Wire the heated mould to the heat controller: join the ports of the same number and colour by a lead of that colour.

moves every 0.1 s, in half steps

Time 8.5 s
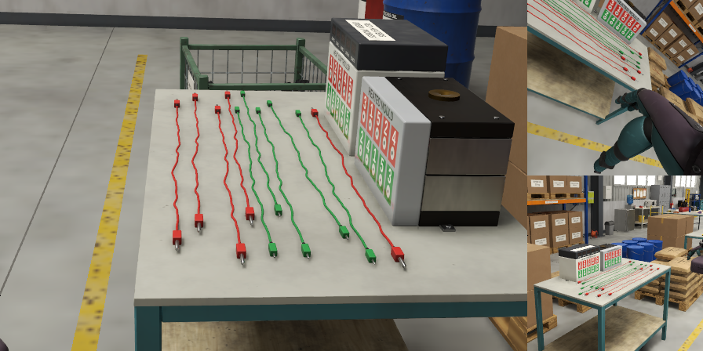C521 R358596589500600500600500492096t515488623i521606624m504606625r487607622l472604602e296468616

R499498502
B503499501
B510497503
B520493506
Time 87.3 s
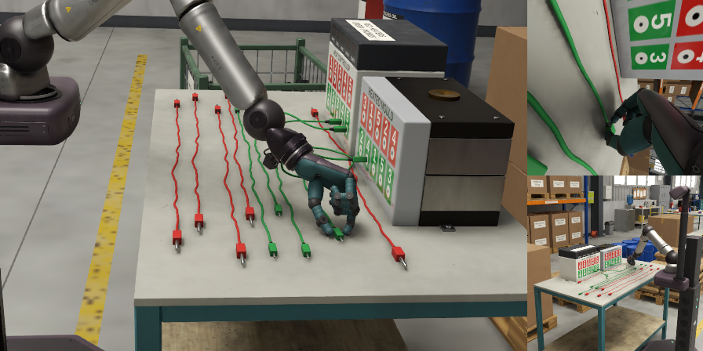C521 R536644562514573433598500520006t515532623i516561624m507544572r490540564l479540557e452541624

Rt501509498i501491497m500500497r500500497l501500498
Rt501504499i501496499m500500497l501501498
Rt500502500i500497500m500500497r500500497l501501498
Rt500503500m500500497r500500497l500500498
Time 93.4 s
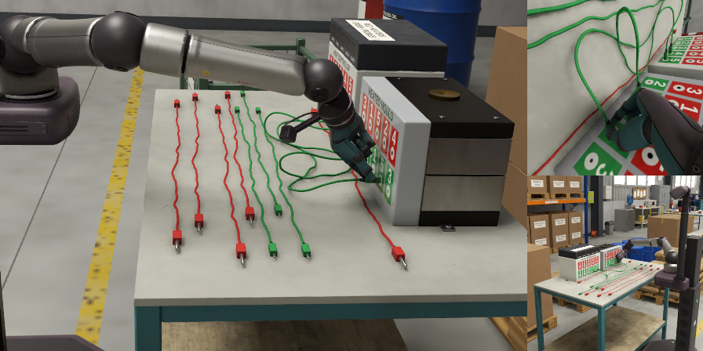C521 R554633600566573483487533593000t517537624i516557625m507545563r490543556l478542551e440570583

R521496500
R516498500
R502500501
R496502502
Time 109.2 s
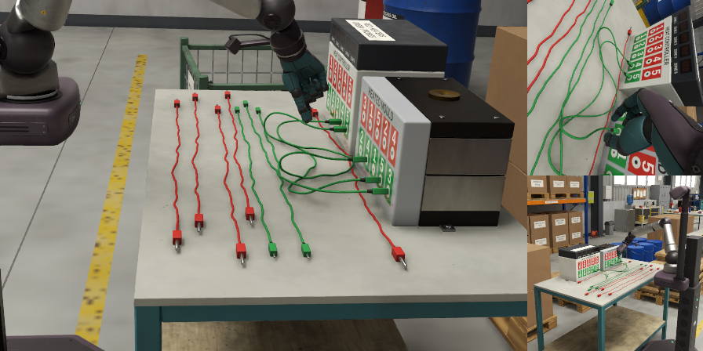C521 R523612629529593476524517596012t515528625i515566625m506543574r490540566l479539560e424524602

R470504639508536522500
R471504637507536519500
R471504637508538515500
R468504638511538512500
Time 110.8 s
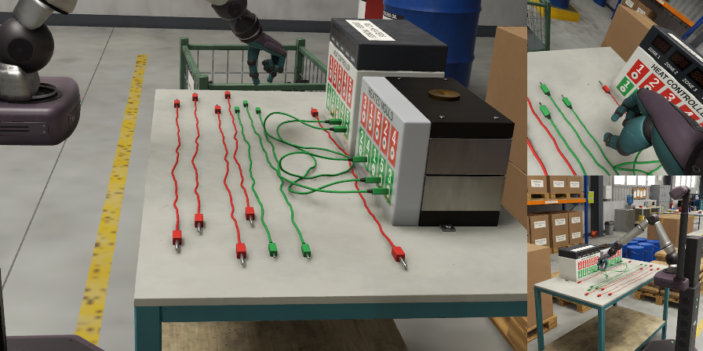C521 R502616719497598519586493551012t515528625i515566625m506543574r490540566l479539560e426512650

R468506619537530512500
R468508619535530514500
R469510621534530515500
R470520616533532517500
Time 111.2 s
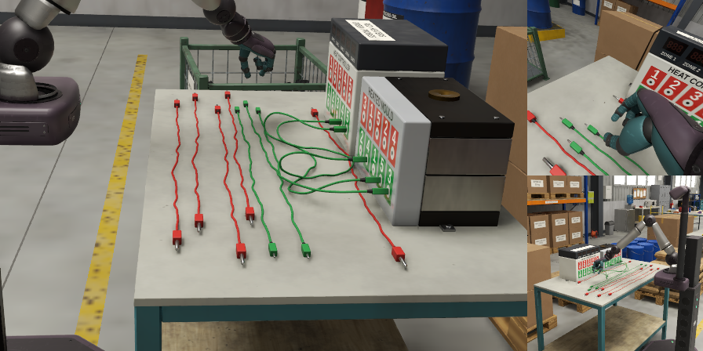C521 R497617737495593536593492535012t515528625i515566625m506543574r490540566l479539560e426514661

R471532609531532516500
R477558583528530516500
R483580554524526515500
R491586526518522513500
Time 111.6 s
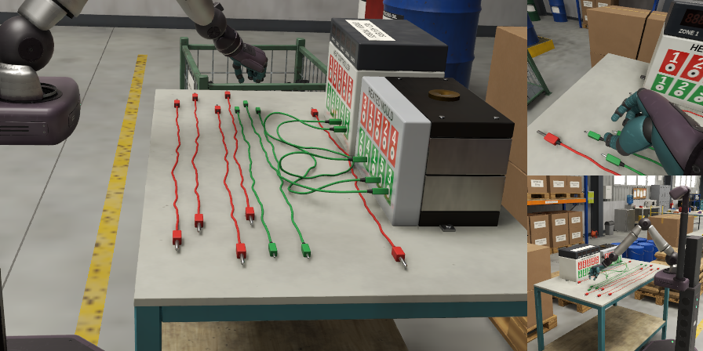C521 R493627754493584553599498516012t515528625i515566625m506543574r490540566l479539560e430520672

R495576509512516510500
R496548502
hold
hold
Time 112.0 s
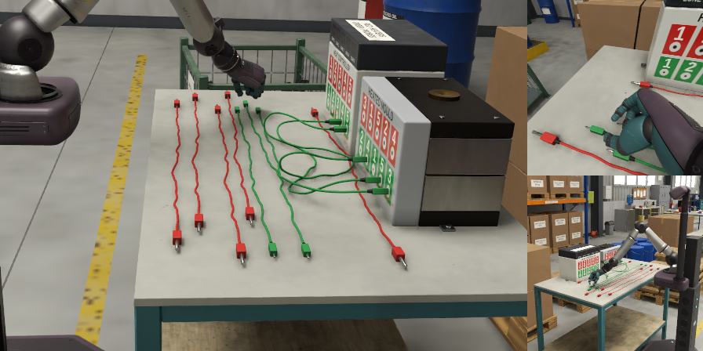C521 R493635755493582557599501511012t515528625i515566625m506543574r490540566l479539560e436527673

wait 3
R500498497
R501500496
hold
hold
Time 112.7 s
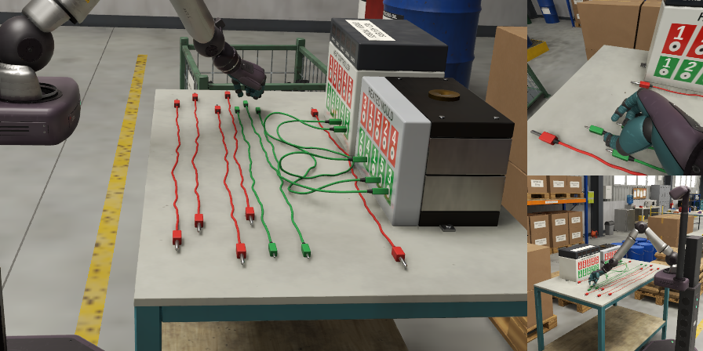C521 R493636755493582557599501511012t515528625i515566625m506543574r490540566l479539560e437527673

hold
R496508515501500498500
R494518529
R493528539
R493532536
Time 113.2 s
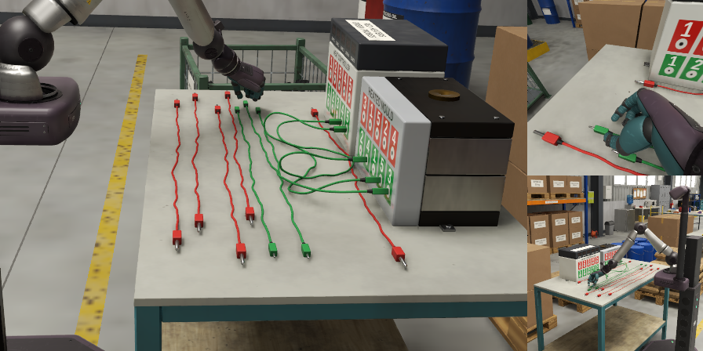C521 R492638758494582557599500511012t515528625i515566625m506543574r490540566l479539560e438530676

R495532525501500498500
R496530515
R498522506
hold
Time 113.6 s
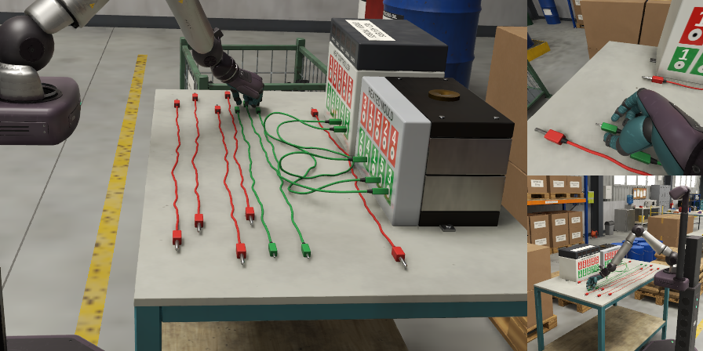C521 R492643762494582557599500511012t515528625i515566625m506543574r490540566l479539560e440534679

hold
hold
Rt499505500i500496500
hold
Rt499505500
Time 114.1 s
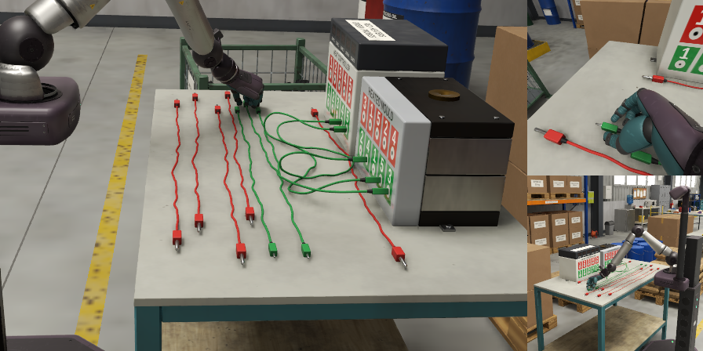C521 R492644762494582557599500511010t517529625i516564625m506543574r490540566l479539560e440534679

Rt498506499i500496500
Rt498506499i500496500
Ri500496500
Rt498504500i500495500
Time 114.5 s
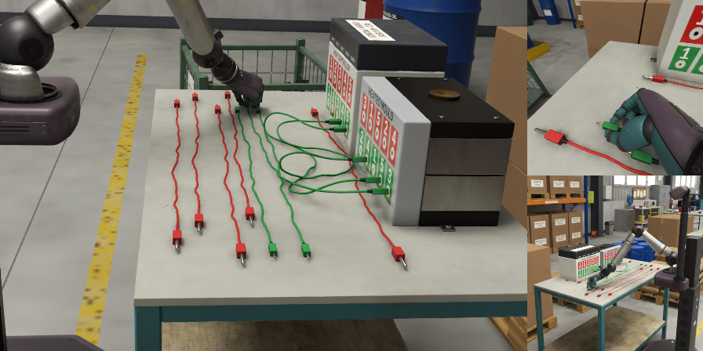C521 R492644762494582558599499511002t517535624i516560626m506543574r490540566l479539560e440535679

Rt499503499i501496499
Rt500510496i502490496m500500498r500500498l500501498
Rt500518493i503483493m500500497r500500497l500500497
Rt501520492i503482492l501500497
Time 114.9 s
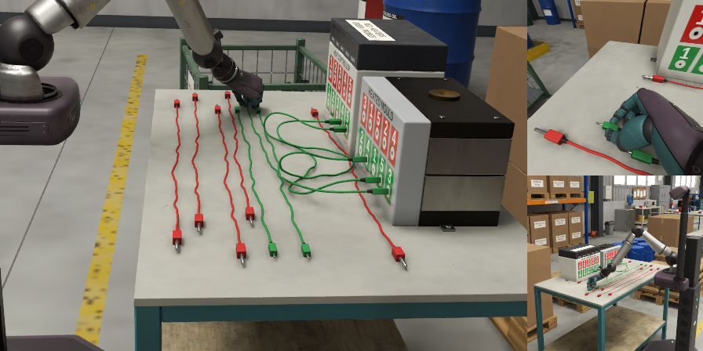C521 R492644762494582557599499511000t517536624i516558625m506544573r490540564l479539558e440535680

Ri503483493m500500497r500500497l501500497
Rm500500497r500500497
Rt500518493m500500497l500500498
Rm500500497r500500497l500500498
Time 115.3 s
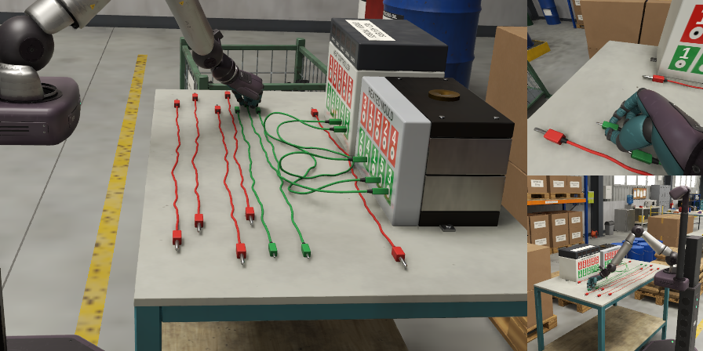C521 R492644762494582557599500511000t517537624i517558625m506544569r491540561l479539555e440535680

hold
Rm500500497r500500497l500501498
R500486494500502500500
R502462488500506500500m500500497r499501498l500501498
R505446475502516501500t501515495i502485495m500500497
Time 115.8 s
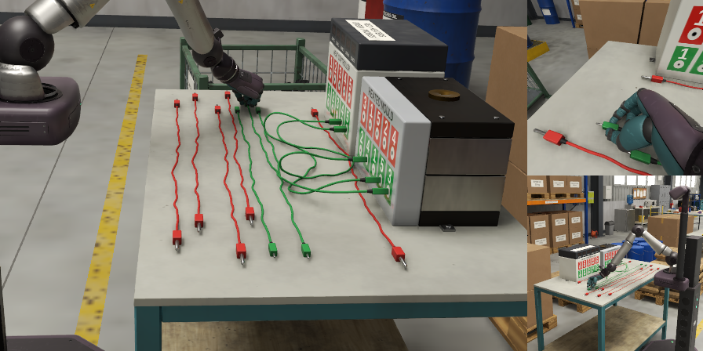C521 R492642762495582557600500510000t516537624i517558625m506544565r490540558l479540552e439533680

R512442458502530504500t501509497i501491497l500501499
R516450443504540508500t501507498i500493498m500501498r500501499l500501499
R520458436504544511500i500492497
R519464440504542514500t501509497i501490496r500502499
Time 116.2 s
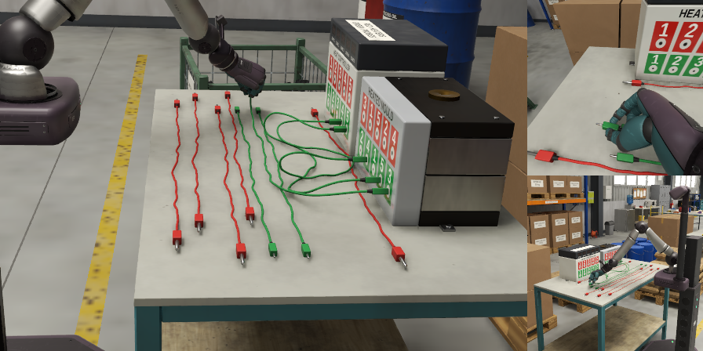C521 R495634754503581559599504491001t516536624i516558625m506545563r490541557l478542551e428525682

R517472449504536514500t502512496i502488496e430478543
R515476458504530514500t502514495i502487495e426490558
R512482461504528514500t502516494i502485494
R514480462504526514500t501510497i501491497
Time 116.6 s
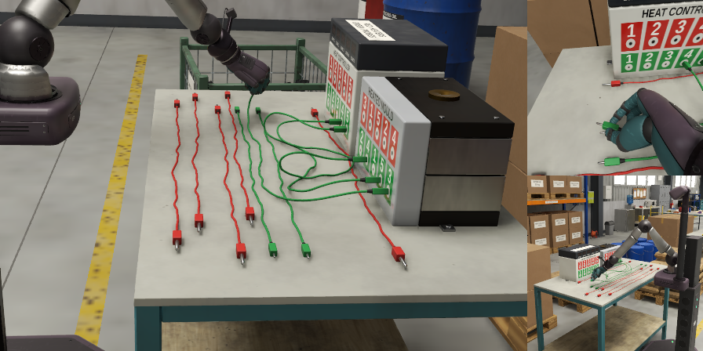C521 R498630746507580560595512472000t516536624i516558625m506545562r490542556l478542551e416522690

R512478463504526514500t501507498i501493498
R515474463504526514500
R519474456503532518500
R523476444502538520500
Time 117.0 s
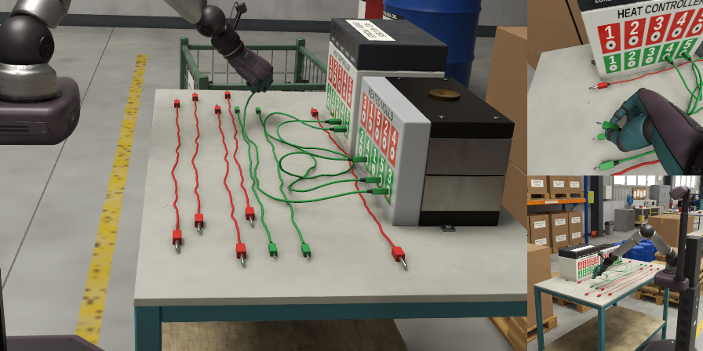C521 R501627741509579560588522458001t517536624i516559625m506545562r490543556l478542551e401528705

R527480437502544520500
R528482432500546518500
R531488432500548513500
R531492432497548510500e494562545
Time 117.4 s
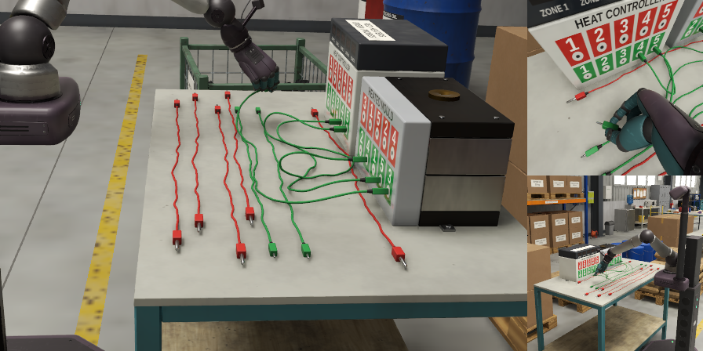C521 R506624731515580558572531438001t517536624i516559625m506545562r490543556l478542551e397536713

R532498433495548503500
R532500433491548498500
R534506435491548492500
R534508435491548489500
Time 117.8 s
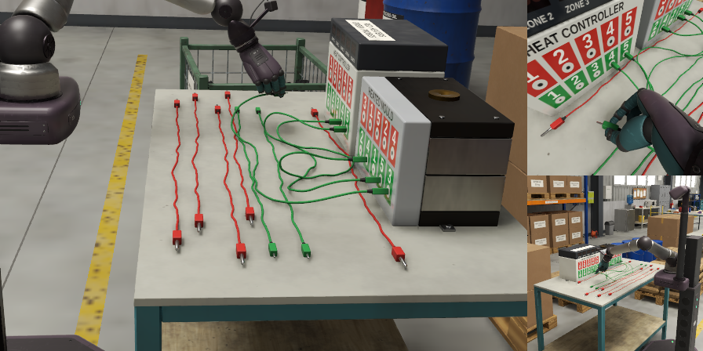C521 R512625719530582548552528420001t517536624i516559625m506545562r490543556l478542551e396548721

R536512439489546488500
R539514441490546487500
R548516449490544487500
R557520457492544488500
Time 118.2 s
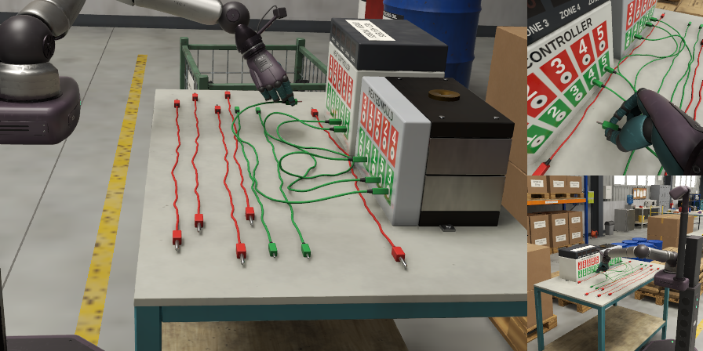C521 R520627710546582534531521407001t517536624i516559625m506545562r490543556l478542551e398562726

R566522472492536491500
R567526488495528493500
R565524500498520496500e567564486
R559520505501516498500e564548480
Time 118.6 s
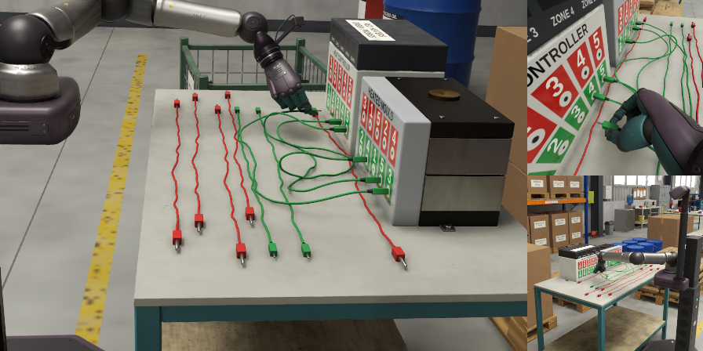C521 R531631706555581521514516402001t517536624i516559625m506545562r490543556l478542551e409576725

R540514505t500508498i502491497e547534485
Ri501492497e526516491
R506500500500502500500
hold
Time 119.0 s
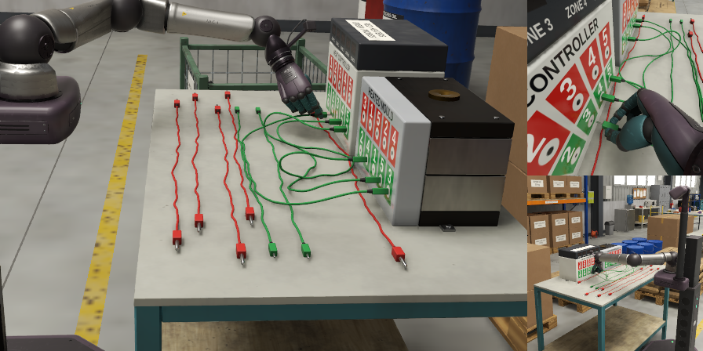C521 R537633707556581519510517402001t517536624i516558625m506545562r490543556l478542551e414580723

hold
hold
R501496498502494501500
R505496497500488503500
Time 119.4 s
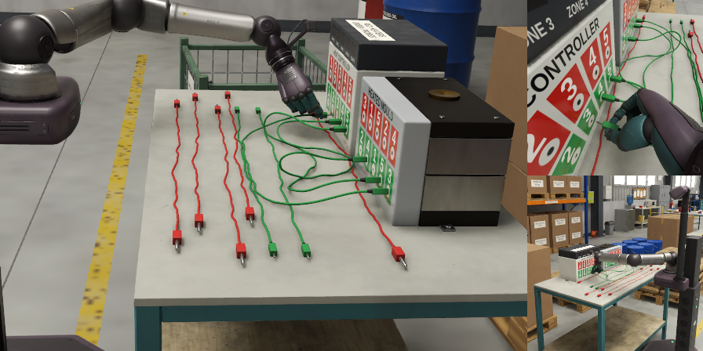C521 R537633707555581520511517402001t517536624i516558625m506545562r490543556l478542551e415580723

R511496496
R513496497500492503500
R513498500
R513498500
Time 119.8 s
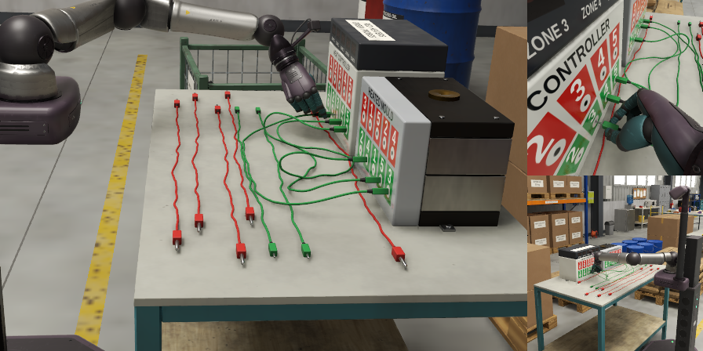C521 R539633707553582522515517403001t517536624i516558625m506545562r490543556l478542551e417578722

R513498500
R513498500
hold
Ri501491497
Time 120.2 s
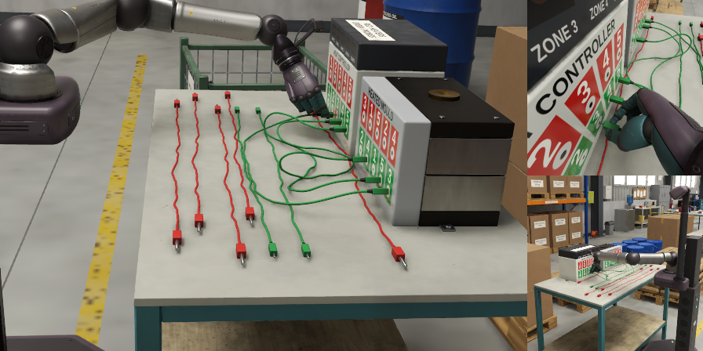C521 R541633708553582522515517403001t516536624i516559625m506545562r490543556l478542551e419578721

R503498500t501511496i502489496
R503498500t502513496i502487496
Rt502514495i502485495
Rt502516494i503483494
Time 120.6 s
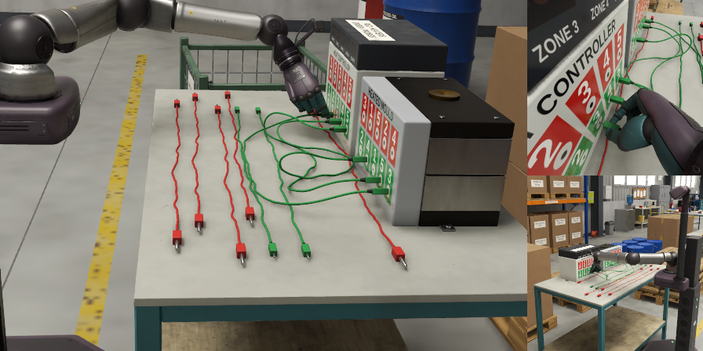C521 R541633708553582522515517403000t516537624i516559625m506545562r490543556l478542551e419578721

R507498501t503525489i505474488m500500501
R515496507t505532484i507468482
R524496509i507467482
R529496509t505532484
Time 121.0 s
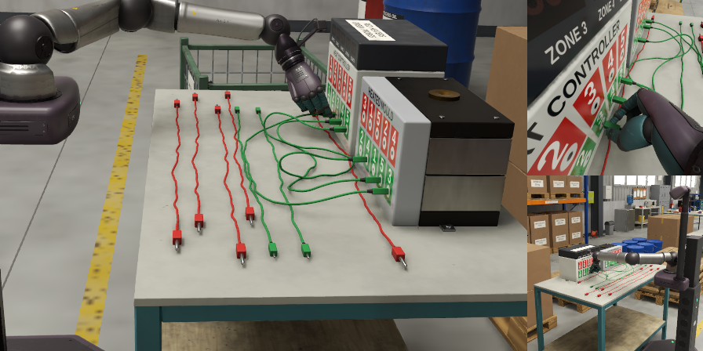C521 R542633708552582522514517402000t515538623i516558625m506545563r490543556l478542551e421579720

R529496509
Rt505532484
R513498503
R501500498
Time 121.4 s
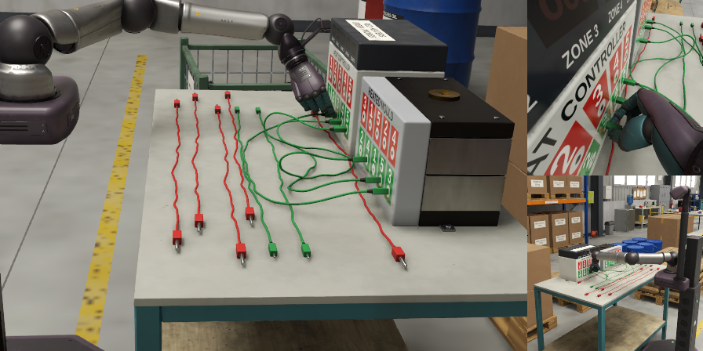C521 R544632708552582522514517402000t512539623i516559625m506545563r490543556l478542551e423579719

R497500495
hold
hold
hold
hold
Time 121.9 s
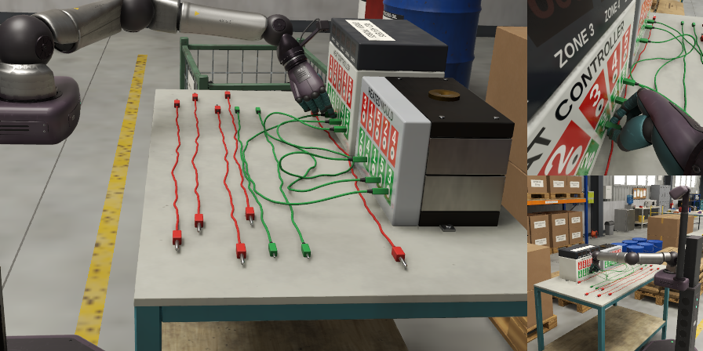C521 R544633708553582522515517403000t513538623i516559625m506545563r490543556l478542551e422579720

Rt502517493i503482493
Rt499500500i500499500
Rt500498500i500502500
R500500500500500500500t500496500i499504500
R498500499t501489500i499510500m500500502r500499502l500499501
Rt502485500i499513499m500501504r500497503l501497503
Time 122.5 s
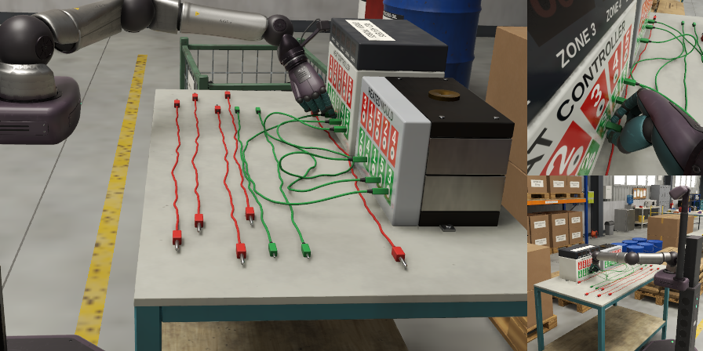C521 R544633708553582522515517403006t513533624i515564625m507545564r490542556l478541551e422579719

Rt502489501i500508500m500500505r500498506l501498505
Ri500502500m500497506r500499504
Rm500498507r500500503l500500503
Rt500501500m500500502r500500502l500501503
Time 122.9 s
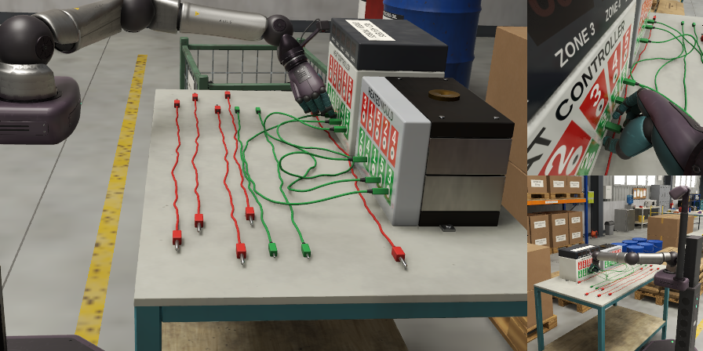C521 R544633708553582522515517403020t515522624i515571625m507543571r490540562l479539556e422579720

Rm500500502r500500502
Rm500500502r500500502l500500502
R490490497m500500502r500500502
R472476492m500501502r500500502l500500501
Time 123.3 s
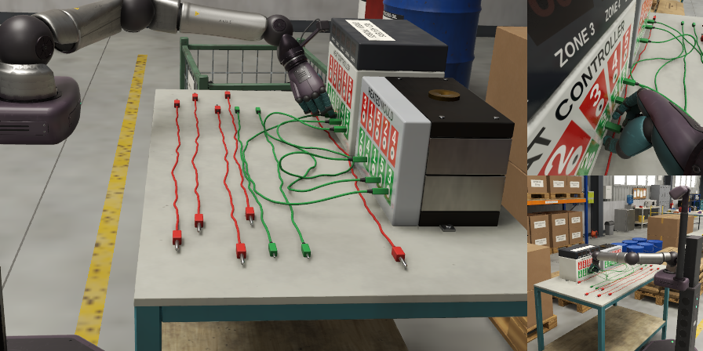C521 R544633708553582522515517403019t515523624i515571625m507543573r490540564l478539558e422578720

R452456489r500500502l501500501
R436440483498496499500e434458526
R422426484497490497500e420446527
R415414486495484496500e407436524
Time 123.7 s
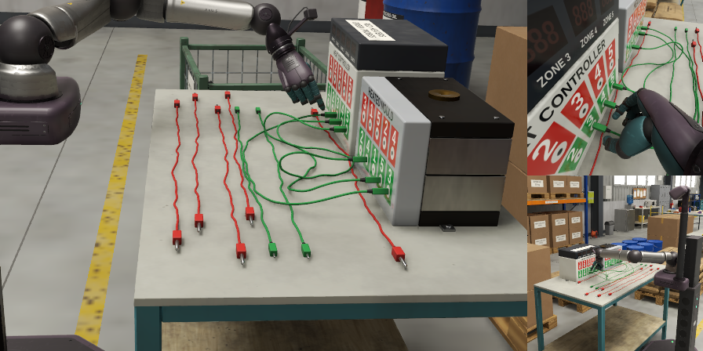C521 R535624706553582523517516403019t515523624i515571625m507544574r490540566l479539559e412572723

R416418510495476496500e402438520
R427436546493468496500
R445464584491464495500
R468490609490464494500
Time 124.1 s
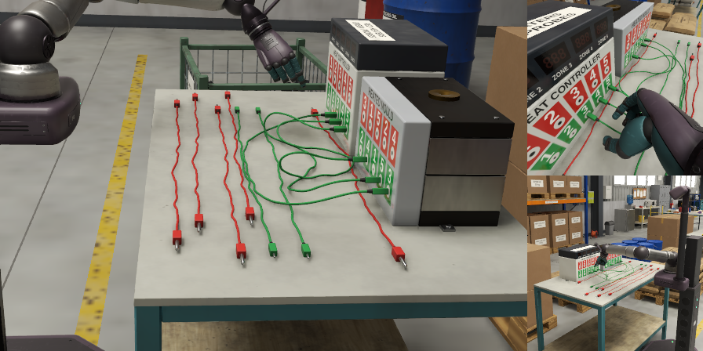C521 R522613712551581528533512406019t515523624i515571625m507544574r490540566l479539559e397563726

R485510621490464494500
R498524624491464495500
R509538617492466494500
R522552602492466494500
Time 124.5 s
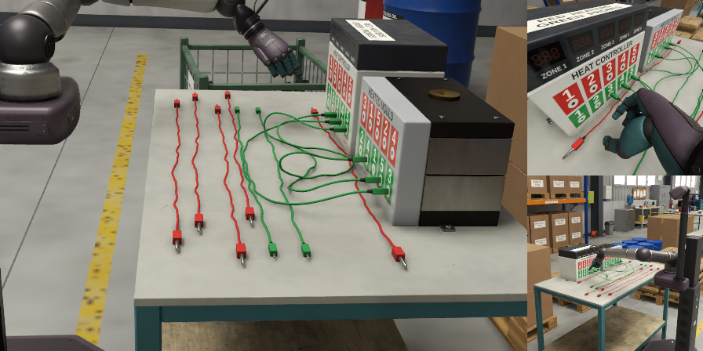C521 R521616733547582534552506414019t515523624i515571625m507544574r490540566l479539559e393566728

R534568578494470495500e533554504
R545578549495472496500
R548578524495478496500
R545568509497482497500
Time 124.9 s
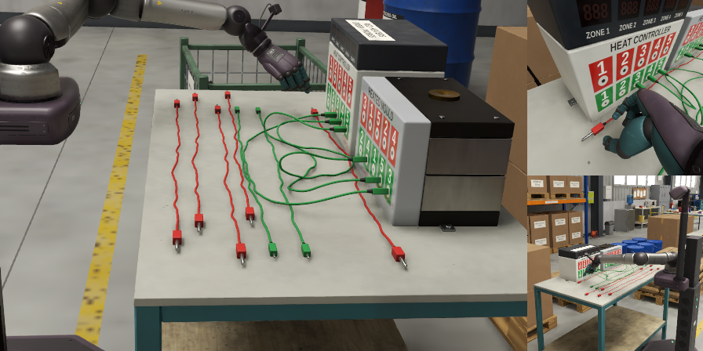C521 R527628744543582538565501424019t515523624i515571625m507544574r490540566l479539559e399574728

R533550501498488496500
hold
hold
hold
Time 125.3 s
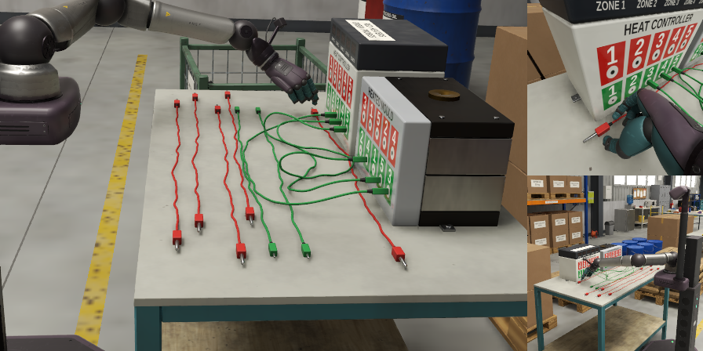C521 R532635744542582539569499427019t515523624i515571625m507544574r490540566l479539559e403577727

hold
R512510510502500501500
R525524523500502503500
R529536527
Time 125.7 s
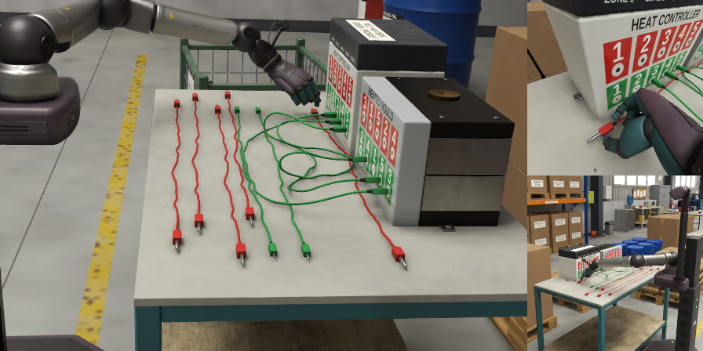C521 R534637747542582539568500427019t515523624i515571625m507544574r490540566l479539559e406579727

R523540525
R514534514500498500500
R505528507500492500500
R497516497502480501500
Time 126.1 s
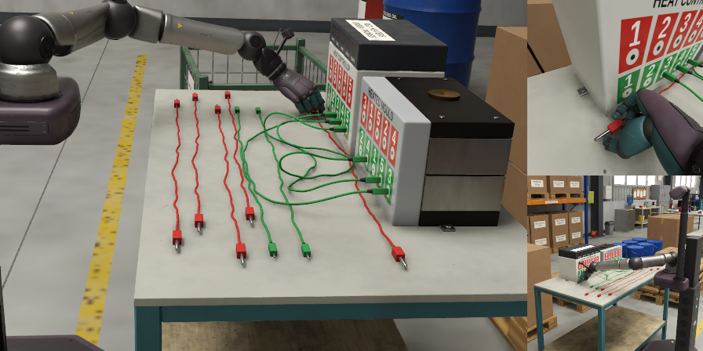C521 R537643749541582540570500428019t515523624i515571625m507544574r490540566l479539559e410585725

R491508489502468501500
R486502486502460501500
R483504483500454500500
R480506483500452500500
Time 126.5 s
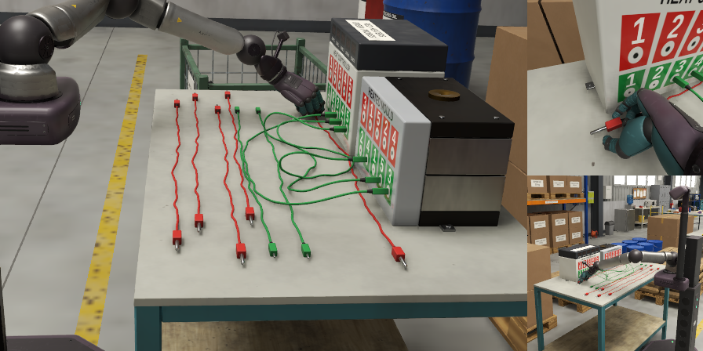C521 R535644748530582548584501446019t516523624i515571625m507544574r490540566l479539559e412572723

R479506482500452500500e587356409
R479508485500456500500t499499500
R479508488499458502500
R478506489499458502500t498499500
